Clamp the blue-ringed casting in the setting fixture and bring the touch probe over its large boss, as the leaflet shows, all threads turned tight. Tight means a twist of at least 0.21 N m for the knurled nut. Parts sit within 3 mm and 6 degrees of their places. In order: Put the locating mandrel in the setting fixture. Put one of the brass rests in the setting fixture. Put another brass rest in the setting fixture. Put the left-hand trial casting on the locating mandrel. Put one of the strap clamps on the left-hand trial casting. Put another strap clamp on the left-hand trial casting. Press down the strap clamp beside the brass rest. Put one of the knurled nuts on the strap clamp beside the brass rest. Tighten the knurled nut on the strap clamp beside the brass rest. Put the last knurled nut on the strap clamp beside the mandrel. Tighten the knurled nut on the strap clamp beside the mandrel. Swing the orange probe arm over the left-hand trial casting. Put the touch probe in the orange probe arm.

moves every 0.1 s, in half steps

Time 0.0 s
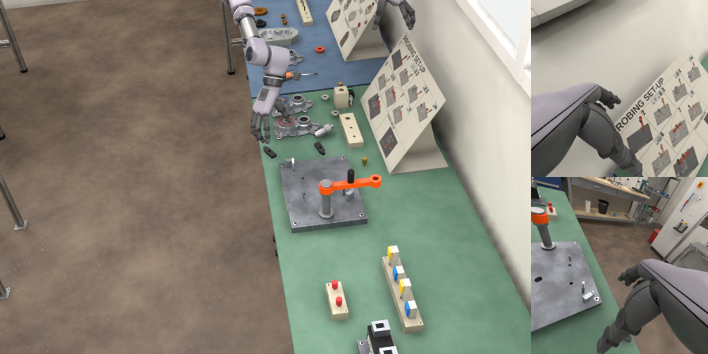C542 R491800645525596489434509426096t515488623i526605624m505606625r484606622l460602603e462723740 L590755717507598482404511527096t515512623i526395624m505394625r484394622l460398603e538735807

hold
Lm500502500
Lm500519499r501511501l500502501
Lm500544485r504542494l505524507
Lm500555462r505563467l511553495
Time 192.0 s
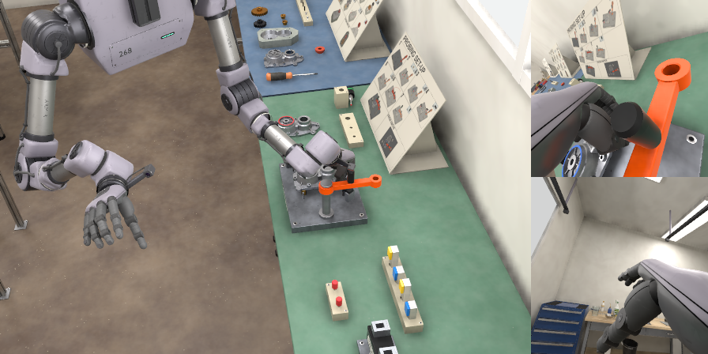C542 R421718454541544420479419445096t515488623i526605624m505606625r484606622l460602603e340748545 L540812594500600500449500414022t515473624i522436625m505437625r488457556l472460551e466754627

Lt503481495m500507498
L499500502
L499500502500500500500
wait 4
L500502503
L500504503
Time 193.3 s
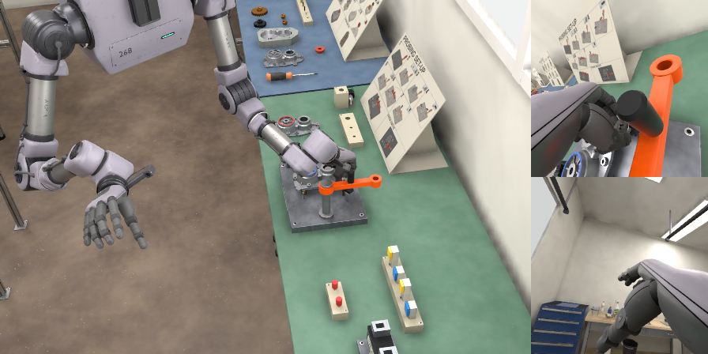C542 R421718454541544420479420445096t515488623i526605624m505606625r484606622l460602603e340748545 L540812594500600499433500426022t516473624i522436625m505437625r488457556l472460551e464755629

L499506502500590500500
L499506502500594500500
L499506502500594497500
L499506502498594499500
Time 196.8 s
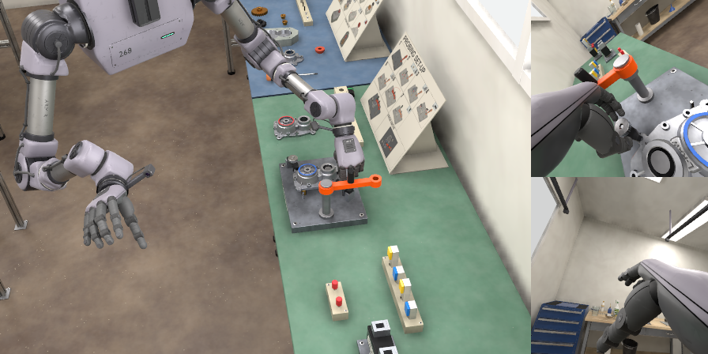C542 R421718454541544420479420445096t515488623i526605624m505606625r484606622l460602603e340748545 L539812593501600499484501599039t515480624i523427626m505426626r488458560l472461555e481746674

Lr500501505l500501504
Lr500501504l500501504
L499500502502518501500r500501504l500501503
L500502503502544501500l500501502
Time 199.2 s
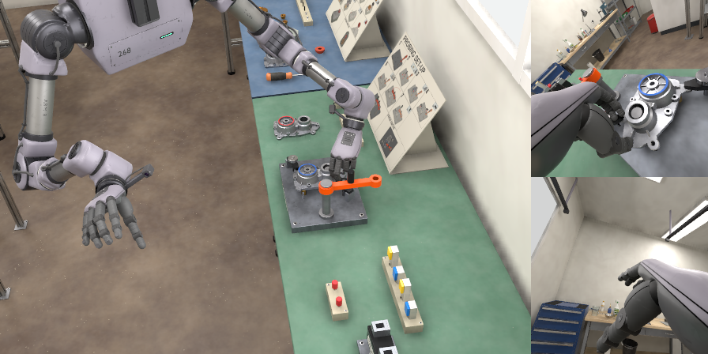C542 R420718454541544420479419445096t515488623i526605624m505606625r484606622l460602603e340748545 L538812606498600500545501589040t515480624i523427626m505425625r489460566l473462560e495738676

L555498482
L560498470m500502500
L532502467m500497502
L515504471i500495500m500497501
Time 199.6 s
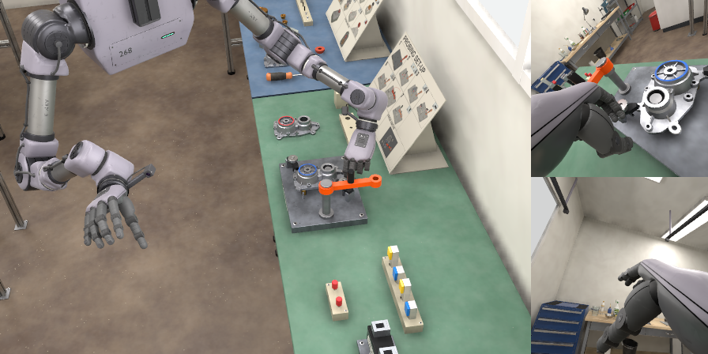C542 R421718454541544420479420445096t515488623i526605624m505606625r484606622l460602603e341748545 L547812601500600500544500590034t515480624i522433624m505429625r489460566l473462560e499739667

L506502468i501492501m500497501
L495502469i501490501
L480504477i501489502
L471504485i501488502
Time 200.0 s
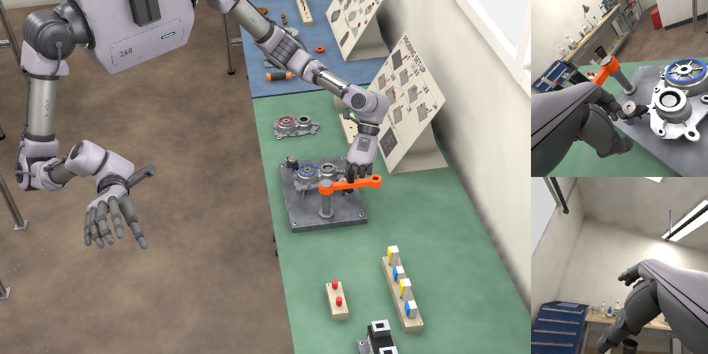C542 R422718454541544420479420445096t515488623i526605624m505606625r484606622l460602603e340748545 L548811596501600500543500590036t515480624i522433624m505427625r489460566l473462560e498741663

L457504492i501487502
L448506502i501487501
L449508519
L468500522i500502500
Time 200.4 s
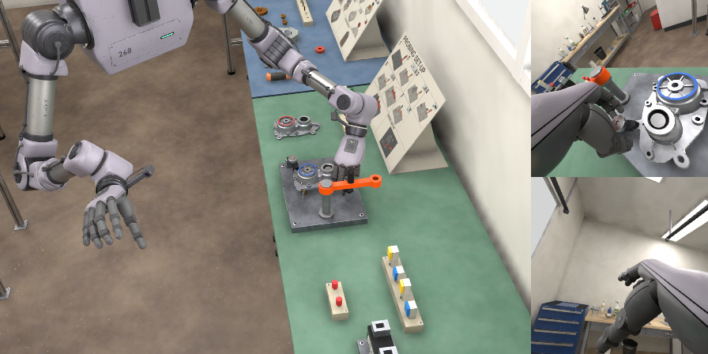C542 R421718454541544420479420445096t515488623i526605624m505606625r484606622l460602603e340748545 L539812597500600500543500590044t515480624i524419626m505423626r489460566l473462560e494742667

L478500526i499506500
L481502531i499507500m500505499
L492502530m500507498
L506500527m500507498
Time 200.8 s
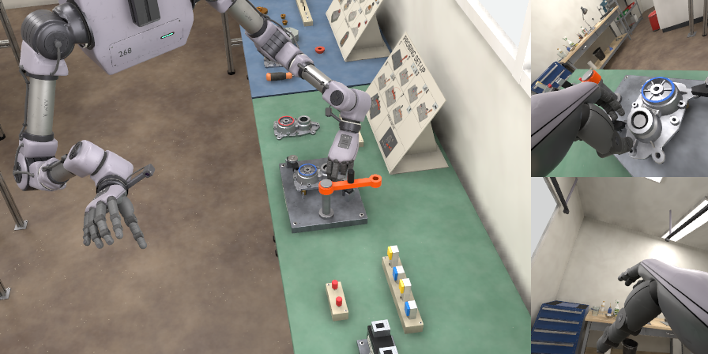C542 R421718454541544420479420445096t515488623i526605624m505606625r484606622l460602603e340748545 L535812603500600500543500590040t515480624i523426626m505425625r489460566l473462560e492740675

L517498517m500506498
L526500512
L534500503m500503500
L542500494
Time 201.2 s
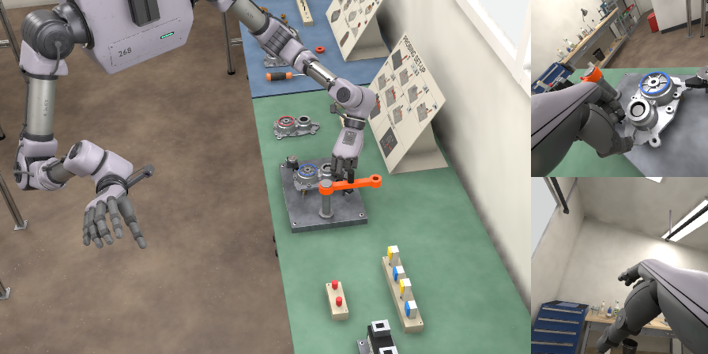C542 R421718454541544420479420444096t515488623i526605624m505606625r484606622l460602603e340748545 L540812605499600500544501590036t515480624i523426626m505433623r489460566l473462560e495738676

L547500483m500497502
L538502475m500494502
L525504471m500493502
L519504466i500496500
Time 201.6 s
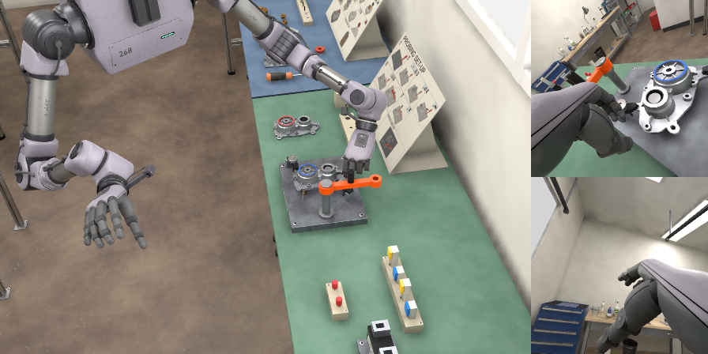C542 R421718454541544420479420445096t515488623i526605624m505606625r484606622l460602603e340748546 L547812601500600500544500590035t515480624i522433625m505427625r489460566l473462560e499739667

L508502467i501492500
L495502469i501490501
L480502477i501488501
L469504484i501488502
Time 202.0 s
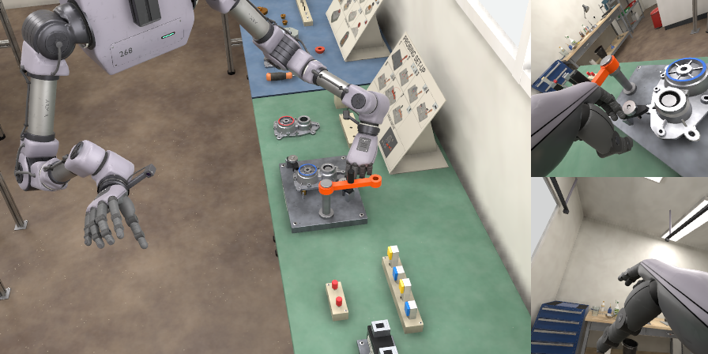C542 R422718454541544420479420445096t515488623i526605624m505606625r484606622l460602603e340748545 L548812596501600500543500590035t515480624i522434624m505426626r489460566l473462560e498741662

L457506492i501486502m500501500
L446506501i501485502
L443508520i501490501
L465502522i500501500
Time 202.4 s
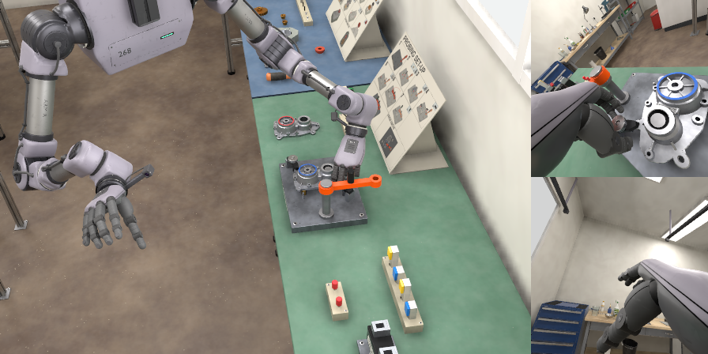C542 R421718454541544420479420445096t515488623i526605624m505606625r484606622l460602603e340748545 L539812597500600500543500590045t515480624i524418626m505423626r489460566l473462560e494742667

L476500524i499506500m500503499
L479502530i499508499m500505498
L492502530m500507498
L506500527
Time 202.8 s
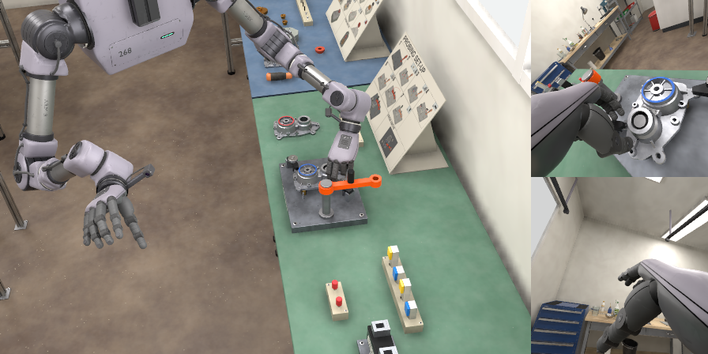C542 R421718454541544420479420445096t515488623i526605624m505606625r484606622l460602603e340748545 L535813603500600500543500590040t515480624i523426625m505425625r489460566l473462560e492741674

L517500520m500505499
L526500512
L534498503
L546498492
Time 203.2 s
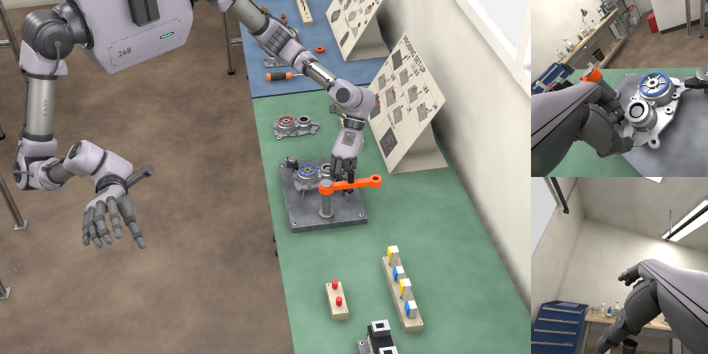C542 R421718454541544420479420445096t515488623i526605624m505606625r484606622l460602603e340748545 L539812606499600500544501590036t515480624i523426625m505432623r489460566l473462560e495738675

L550500482
L541502474m500495502
L525504471m500494502
L520502467
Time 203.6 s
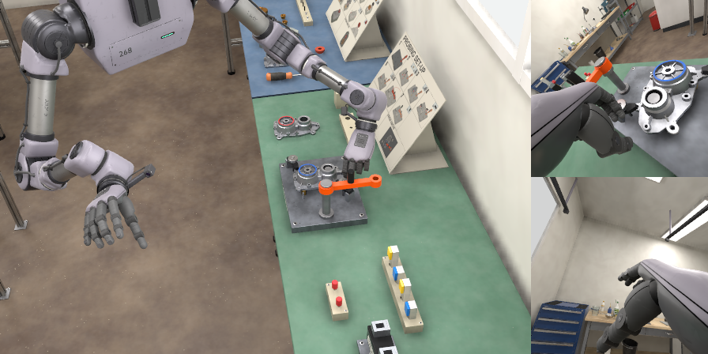C542 R421718454541544420479420445096t515488623i526605624m505606625r484606622l460602603e340748546 L547812601500600500544500590035t515480624i522433624m505428625r489460566l473462560e499739667

L509502465i501493502
L496502468i501490502
L481504476i501490502
L470504482i501487502
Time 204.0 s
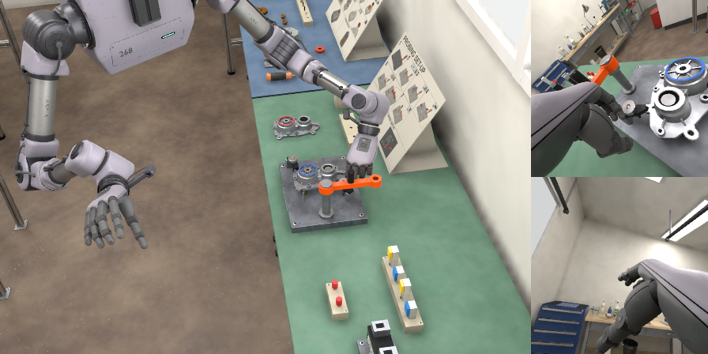C542 R422718454541544420479420445096t515488623i526605624m505606625r484606622l460602603e340748545 L548812596501600500543500590034t515480624i522435624m505427625r489460566l473462560e498741662

L455504485i501485502
L438506486i502481502
L436510492i502477502
L456514504i501485500
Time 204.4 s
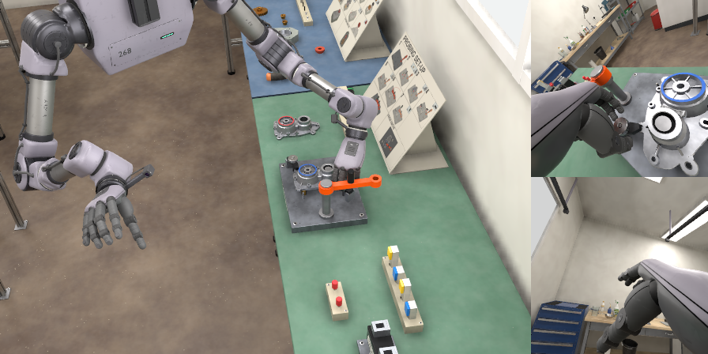C542 R420718454541544420479419445096t515488623i526605624m505606625r484606622l460602603e340748545 L538813594500600500543500590043t515480624i524417626m505427625r489460566l473462560e493743665

Li500504500
Li499510500
hold
L499500502
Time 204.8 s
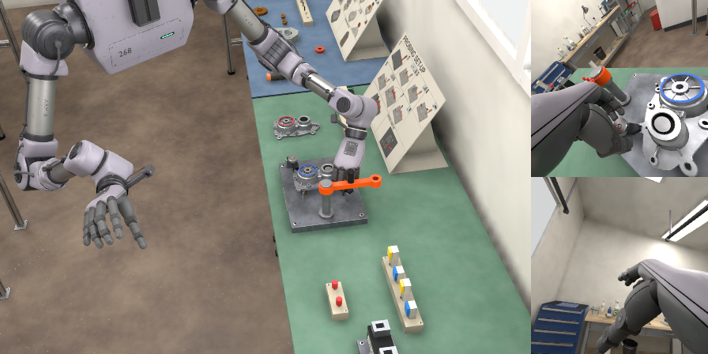C542 R421718454541544420479420445096t515488623i526605624m505606625r484606622l460602603e340748545 L539813594500600500543500590039t515480624i523425626m505427625r489460566l473462560e493744665

L501498498500490500500t500498500i500503499m500501500
L500500500500456500500i500503499
L499504502500422500500t500493499i500505499m500503499r500500498l500500498
L499504502500408500500t499500500i500499500m500501500r500501500l500500499
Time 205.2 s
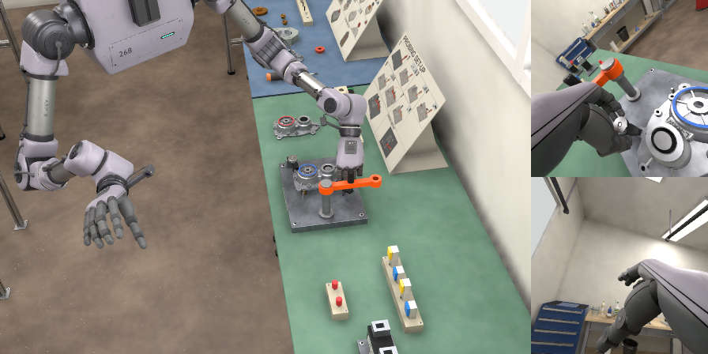C542 R421718454541544420479420444096t515488623i526605624m505606625r484606622l460602603e340748545 L539813594499600501505499600032t515476624i523429625m505429625r489460565l473462559e488744671

L498500499498406499500t500496500i500501500m500502500r500500499
L500500497500404497500t500502501i500499501m500499501r500500501l500500501
L498502499500404497500
L500500497500404497500
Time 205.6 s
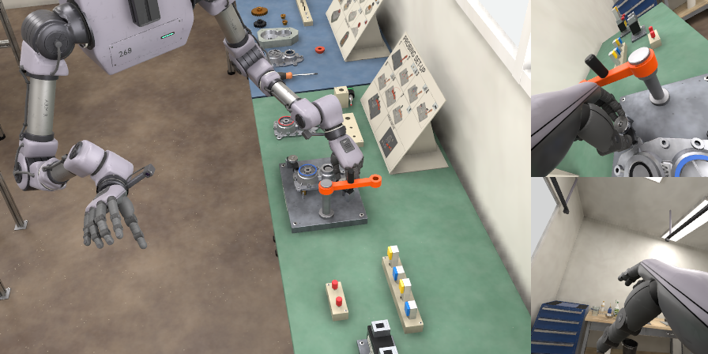C542 R421718454541544420479420445096t515488623i526605624m505606625r484606622l460602603e340748545 L539813594499600500438500579034t515477625i523428626m505428626r489460566l473462559e471750671

L498500499500404497500t500501500
L498502499500402497500
L498502499501402498500
L503500497501404498500
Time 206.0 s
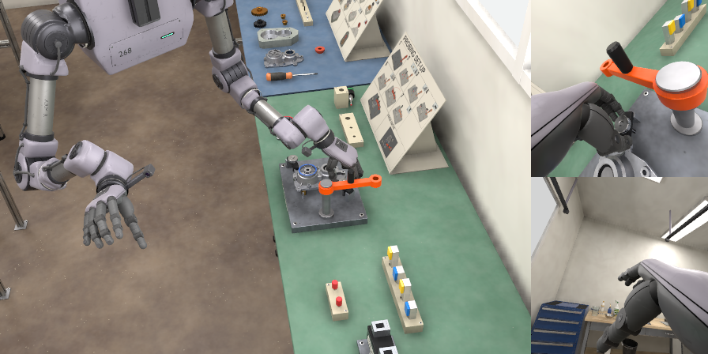C542 R421718454541544420479419445096t515488623i526605624m505606625r484606622l460602603e340748545 L539813594499600499402499519035t515478625i523428626m505428626r489460566l473462559e458755658

L503500497501404498500
L500502497501402498500
L498502499503404500500
L501500498503404500500
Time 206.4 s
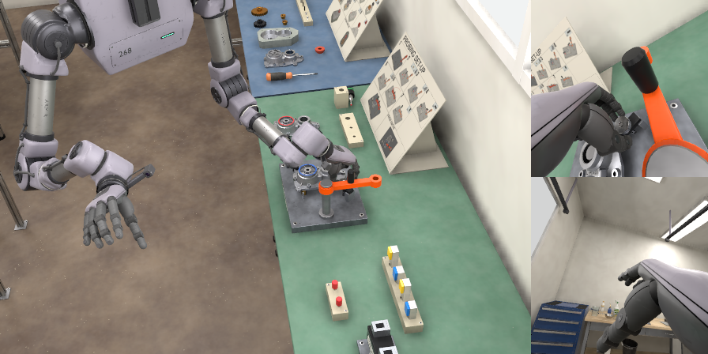C542 R421718454541544420479419445096t515488623i526605624m505606625r484606622l460602603e340748546 L539814594500600499414499449035t515478625i523428626m505428626r489460566l473462559e457757640

L501498498503408500500
L501498498503426500500
L500500500502448501500
L499500502502472501500
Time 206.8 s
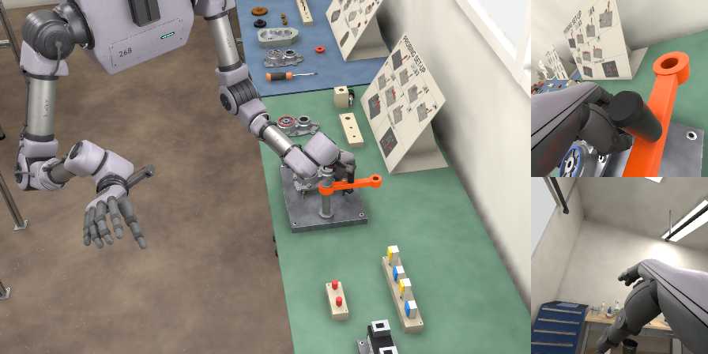C542 R421718454541544420479419445096t515488623i526605624m505606625r484606622l460602603e340748546 L539814594500600499448500415035t515478625i523428626m505428626r489460566l473462559e465755627

hold
hold
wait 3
L500500497
hold
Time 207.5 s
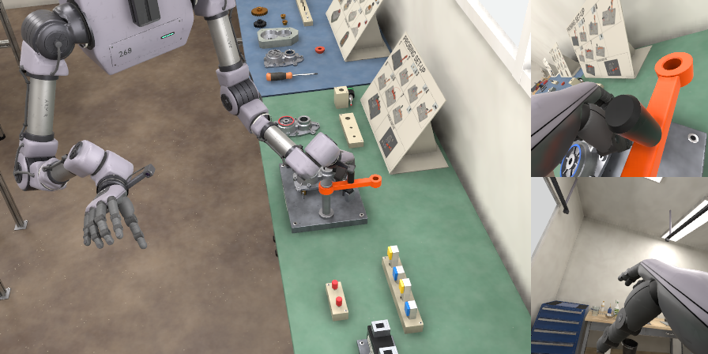C542 R421718454541544420479420445096t515488623i526605624m505606625r484606622l460602603e340748545 L539813594500600500449500414035t515478625i523428626m505428626r489460566l473462559e466754626

hold
hold
Lt500497500i500504500m500503500
Lt500494500i499507500m500506500
Lt500494500
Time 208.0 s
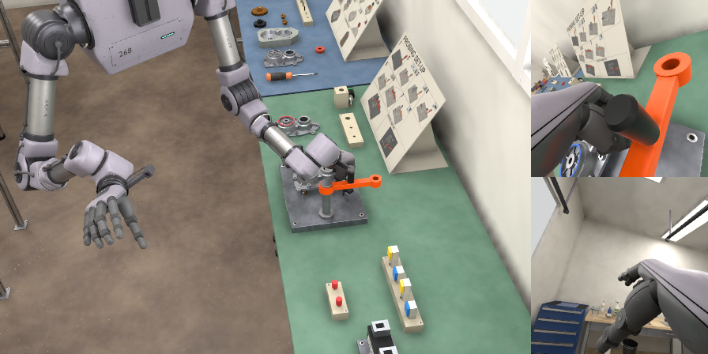C542 R421718454541544420479420445096t515488623i526605624m505606625r484606622l460602603e340748545 L539813594500600500449500414029t515476625i522431626m505431626r489460566l473462559e466754626

Lt500494500i499507500m500506500
Lt500500499i500503499m500506499
Lm500506499
Lt501490497i499507498m500503498
Lt502476494i499513497m500507497r500500497l500500498
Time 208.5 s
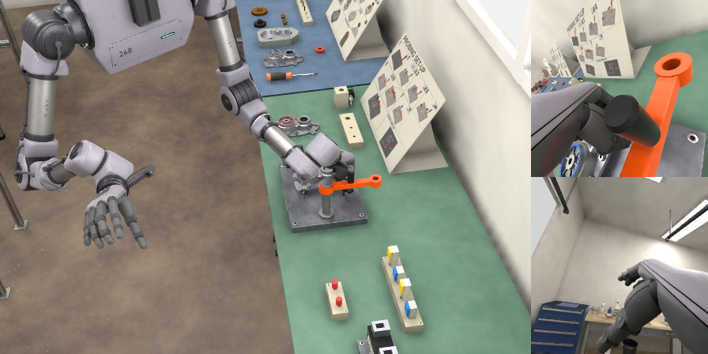C542 R421718454541544420479420445096t515488623i526605624m505606625r484606622l460602603e340748545 L539813594500600500449500414024t515475624i522435626m505437625r489460566l473462559e466754626

Lt503466488i499518495m500513494
L500500500t504466487i498519494m500514494r500500497l500500497
L500500500500508500500t504471490i499518494m500513495r500500497
L500500500500542500500t504476492i499515495m500510496l500500498
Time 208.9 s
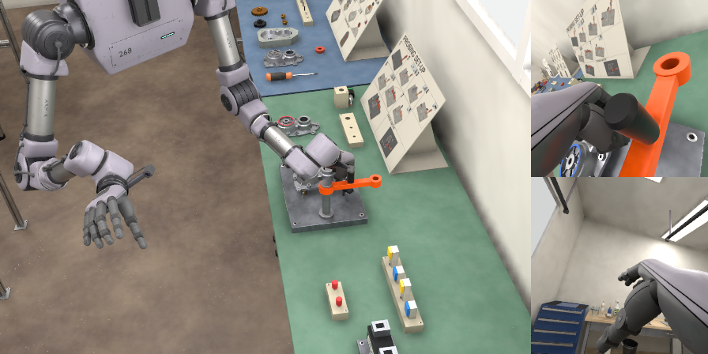C542 R421718454541544420479420445096t515488623i526605624m505606625r484606622l460602603e340748545 L539813594500600500447500415021t514472624i522435626m505437625r489460562l473462556e466754627

L500500500500576500500r500500497l500500498
L500502500500590500500r500500497l500500498
L500502500498592499500t503473490i499517494m500511495l500499498
L500500500498594499500t503470488i498518493m500512494r500499497l500499498
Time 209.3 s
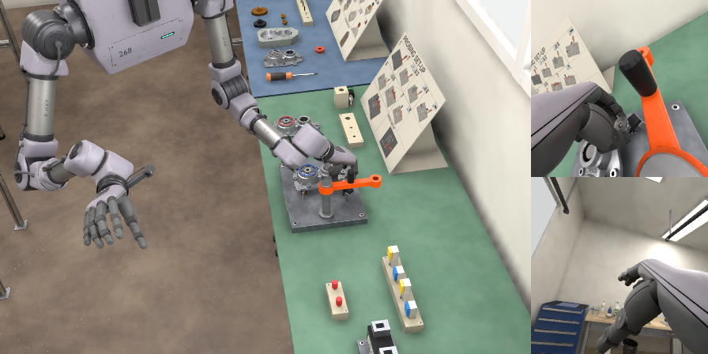C542 R421718454541544420479420445096t515488623i526605624m505606625r484606622l460602603e340748545 L539814594500600501408500461021t515472624i522435626m505437625r489460559l473462554e457757641

L500500500500594500500t504467487i498520493m500513494l500499498
L500500500499592502500l500499498
L498500499497592500500r500499499
L498502499497592500500r500498499l500499499
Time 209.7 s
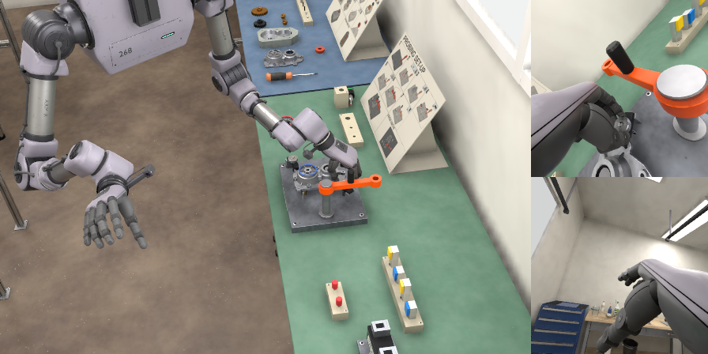C542 R421718454541544420479420444096t515488623i526605624m505606625r484606622l460602603e340748545 L539814594500600501405500530020t515471624i522435626m505437625r488459556l472461552e458755658

L498502499499594502500
L498502499499594502500
L498502499499594502500
L497502500499594502500
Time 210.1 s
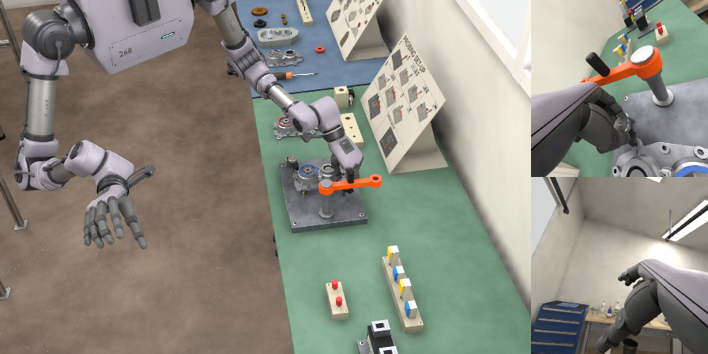C542 R421718454541544420479420445096t515488623i526605624m505606625r484606622l460602603e340748545 L540814594501600501447500585020t514471624i522435626m505437625r488457556l472460551e471750670

L497502500499592502500
L497502500500592503500
L497502500500594503500
L496502502500594503500
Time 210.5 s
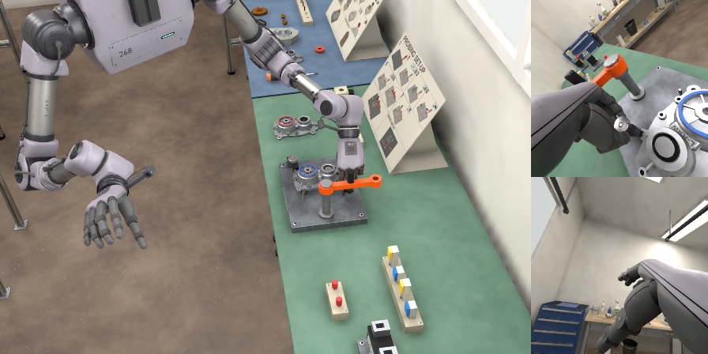C542 R421718454541544420479419445096t515488623i526605624m505606625r484606622l460602603e340748545 L540814593501600500513500599020t514471624i522435626m505437625r488457556l472460551e487745670

L496500502499584502500
L496500502499552502500t505472490i498519494m500512495
Lt505475491i499517494m500510496l500499499
Lt505472490i498518494m500511495
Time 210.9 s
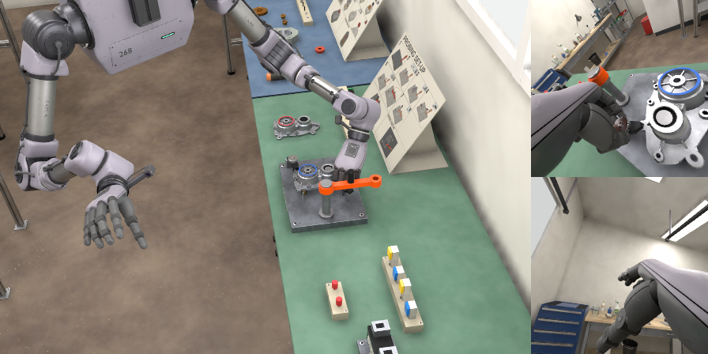C542 R421718454541544420479419445096t515488623i526605624m505606625r484606622l460602603e340748545 L540814593500600499551501586020t514472624i522435626m505437625r488457556l472460551e494744662

Lt505469488i498520493m500513494
L499500502500500500500t505468487i498521492
hold
hold
hold
L499500502500500500500
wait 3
Lt505471489i498519493m500512494
Lt502486497i499509498m500505498
Lt500501500i500499500m500500501
Lm500499500
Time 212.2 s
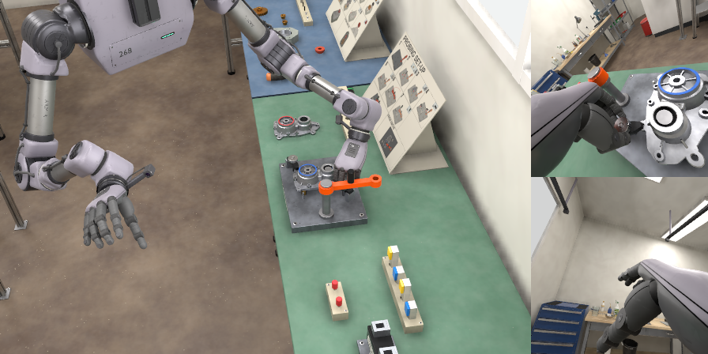C542 R421718454541544420479419445096t515488623i526605624m505606625r484606622l460602603e340748545 L540813593500600498552501585023t514473625i522434626m505436626r488457556l472459550e494744661

Li500499500
Lt500500499m500499499
Lt500501500i500498500m500498500
Lt500505499i501494499m500495499r500501502l500501501
Lt501507500i501493499m500491500r500501505l501502505
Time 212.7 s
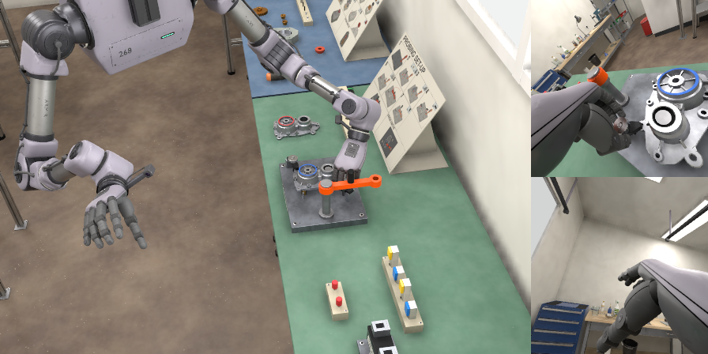C542 R421718454541544420479420445096t515488623i526605624m505606625r484606622l460602603e340748545 L539814594500600499552501586031t514477624i523430626m505432625r488458557l472460551e494744662

Lt501504500i500496499m500494500r500503507l501502506
L501500498500498500500r500502507l501502506
L500500500503472500500t500499500i500501500m500501500r500501505l500501504
L497502500503436500500m500501500r500500503l500501503
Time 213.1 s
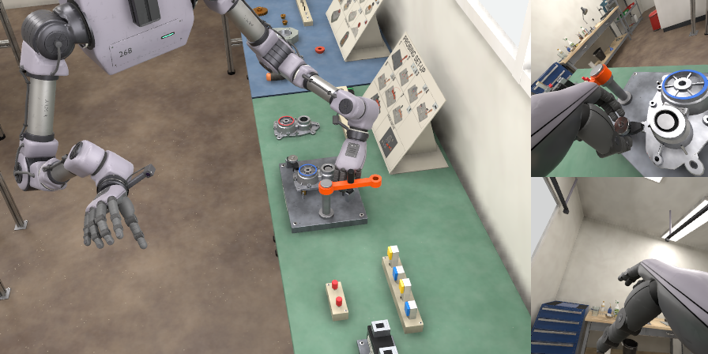C542 R421718454541544420479420445096t515488623i526605624m505606625r484606622l460602603e340748545 L540814593500600500538500592037t515479624i523427625m505428625r489460565l473462558e493744663

L495502503502416501500l500500502
L497500500500412500500r500500501
L501498498498412499500
L502500501500412497500
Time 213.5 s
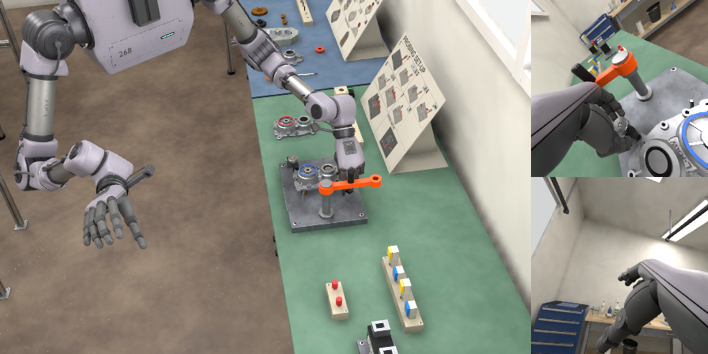C542 R421718454541544420479420445096t515488623i526605624m505606625r484606622l460602603e340748545 L539814594499600501475499597036t515479624i523428625m505428625r489460566l473462559e481746672

L500500500500412497500
L498500499498410499500
L500500497500412497500
L500500497500412497500t500499500
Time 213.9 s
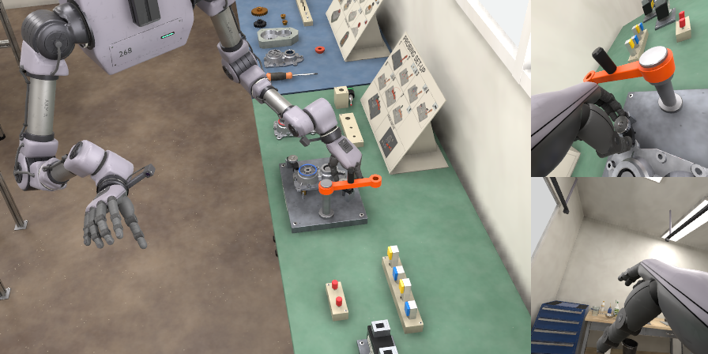C542 R421718454541544420479420445096t515488623i526605624m505606625r484606622l460602603e340748545 L539814594499600500420499560036t515479624i523428625m505428625r489460566l473462559e465752667

L498500496500412497500
L500500497501412498500
L501500498501412498500
L501498498501412498500
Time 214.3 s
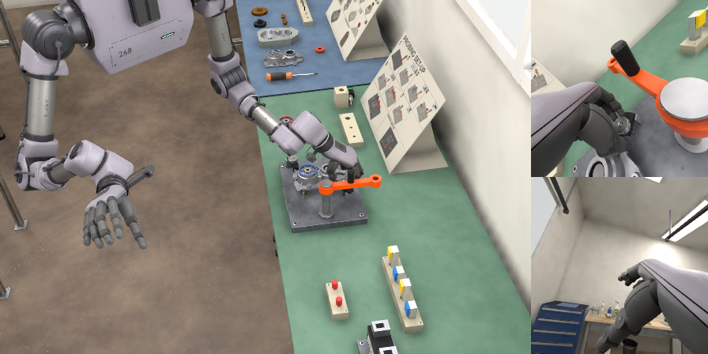C542 R421718454541544420479419445096t515488623i526605624m505606625r484606622l460602603e340748546 L539814594500600499400500499036t515479624i523428625m505428625r489460566l473462559e456756653

L501498498501412498500
L500500497503412500500
L500500497503412500500
L500498500502410501500
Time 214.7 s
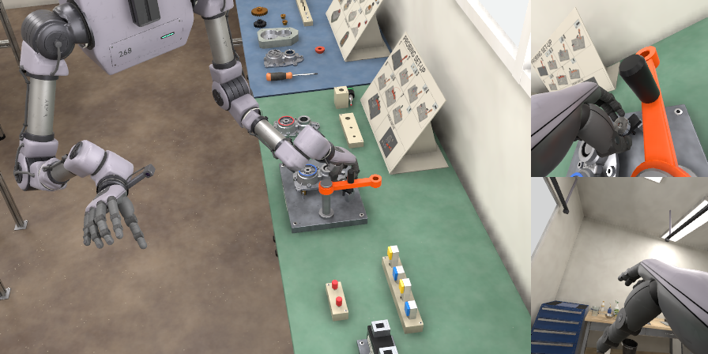C542 R421718454541544420479419445096t515488623i526605624m505606625r484606622l460602603e340748546 L539814594500600499422500438036t515479624i523428625m505428625r489460566l473462559e459756636

L500498500502422501500
L501498498503444500500
L498500499503468500500
L498500499502486501500
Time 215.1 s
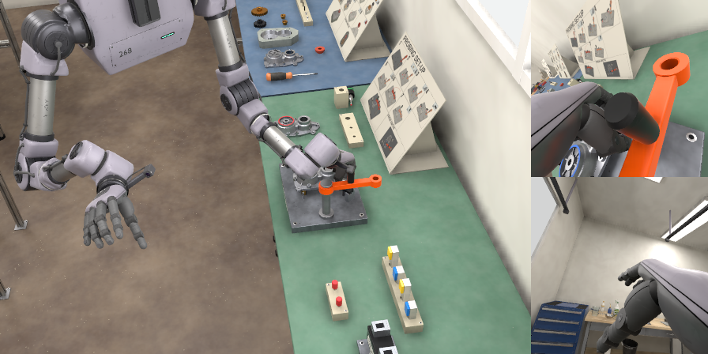C542 R421718454541544420479419445096t515488623i526605624m505606625r484606622l460602603e340748545 L539814594501600500449500414036t515479624i523428625m505428625r489460566l473462559e466754627

L500500500
hold
Li500501500
Lt500496500i500504500m500504500
Li500505500m500505500
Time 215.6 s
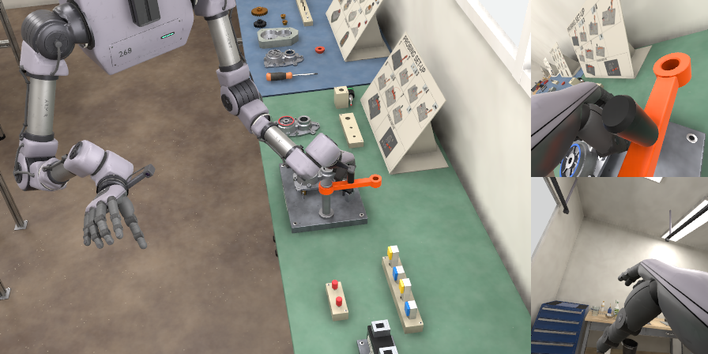C542 R421718454541544420479420445096t515488623i526605624m505606625r484606622l460602603e340748545 L539814594500600500450500414034t515478624i523429625m505429625r489460566l473462559e466754626

Lt500496500i500505500m500505500
Lt500496500i500505500m500505500
Lt500496500i500505500m500505500
Lt500501500i500503500m500505500
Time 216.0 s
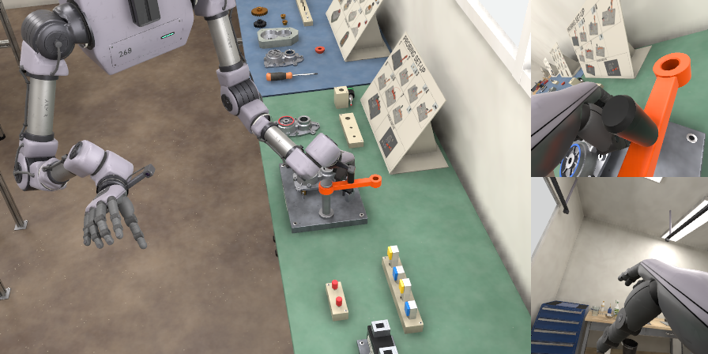C542 R421718454541544420479420445096t515488623i526605624m505606625r484606622l460602603e340748545 L539813594500600500449500414025t514475625i522434626m505436626r489460566l473462559e466754626

Lt501498499m500501499
Lt502485496i499508497m500506497r500500498l500500499
Lt503472491i499513496m500511495r500500497l500500497
L500500500500502500500t503467488i499516494m500514494
L500500500500528500500i499516494r500500497
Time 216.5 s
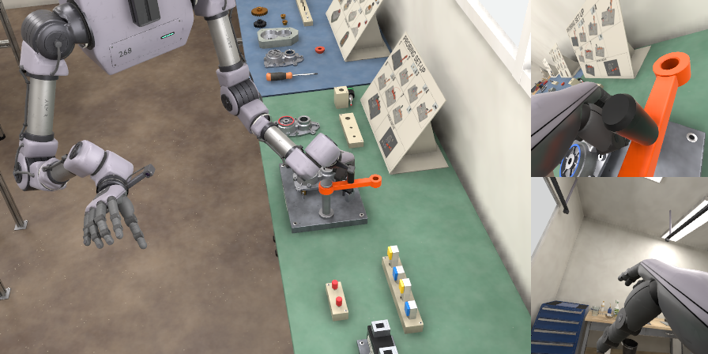C542 R421718454541544420479419445096t515488623i526605624m505606625r484606622l460602603e340748545 L539814593500600500447500415021t514472624i522435625m505437625r489460563l473462557e466754626

L500500500500564500500t504469488i499517494m500514494r500500497l500500498
L500500500498586499500l500500498
L500500500498594499500r500500497l500500498
L500500500500596500500l500499498
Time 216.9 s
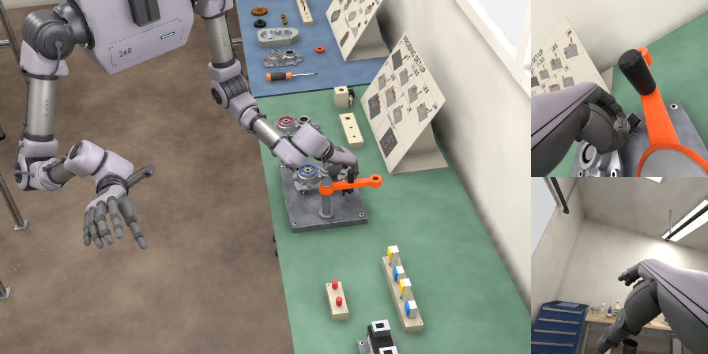C542 R421718454541544420479420445096t515488623i526605624m505606625r484606622l460602603e340748545 L539814594500600500407500464021t514472624i522435625m505437625r489460559l473462554e458757639

L500500500500592500500
L500500500498592499500r500499498l500499498
L500500500497592500500
L500500500499594502500
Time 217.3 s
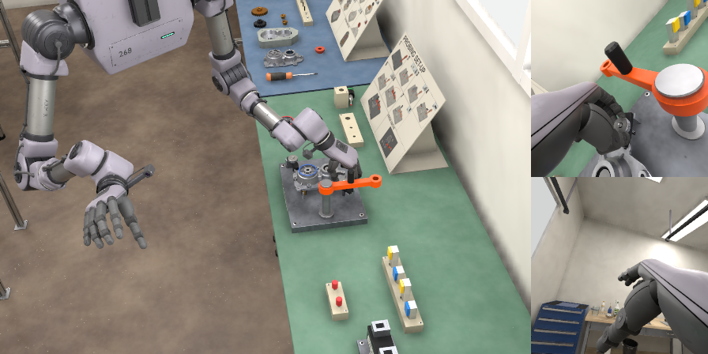C542 R421718454541544420479420444096t515488623i526605624m505606625r484606622l460602603e340748545 L539814594500600501405500532020t514472624i522435625m505437625r488459557l473461552e457756656

L500500500499592502500r500499499l500499499
L500500500497592500500
L499500502497594500500
L500500500499592502500
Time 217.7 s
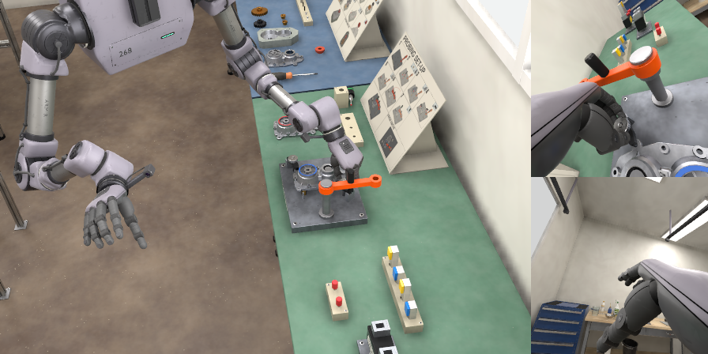C542 R421718454541544420479420445096t515488623i526605624m505606625r484606622l460602603e340748545 L539814594501600500448500585020t514472624i522435625m505437625r488458557l472460552e469751670

L500502500499594502500
L499500502499592502500
L499500502500592503500
L500500500500594503500
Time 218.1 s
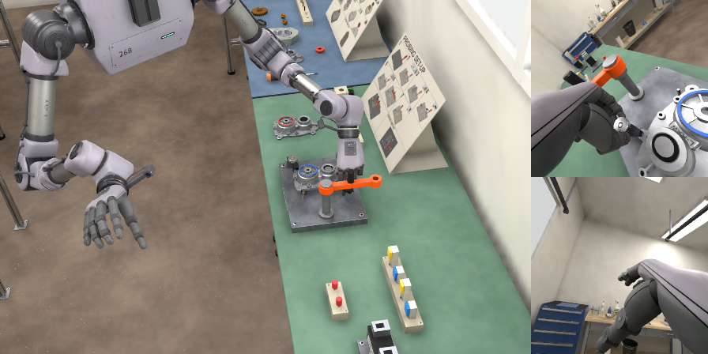C542 R421718454541544420479419445096t515488623i526605624m505606625r484606622l460602603e340748545 L539814593501600500515499599020t514472624i522435625m505437625r488458557l472460552e486745671

L499500502500592503500
L499500502500566503500
hold
hold
